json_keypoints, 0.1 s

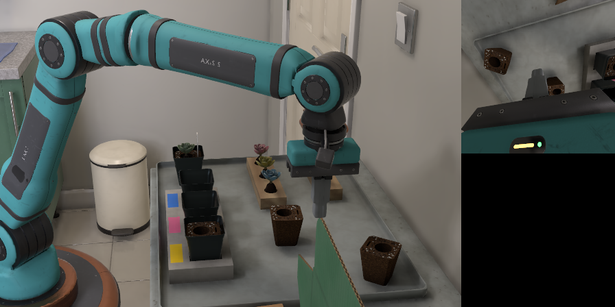R 681 -548 134, 0 0 -100, -100 4 0, 0. Camera 395 -1440 651, 14 90 -41, 99 -15 -1
{"arm": {"points": [681.4, -548.5, 254.1, 690.9, -548.6, 134.1, 670.9, -547.7, 134.1]}}

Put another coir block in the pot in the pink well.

{"arm": {"points": [747.6, -568.9, 242.0, 757.9, -568.2, 122.0, 737.9, -569.1, 122.0]}}
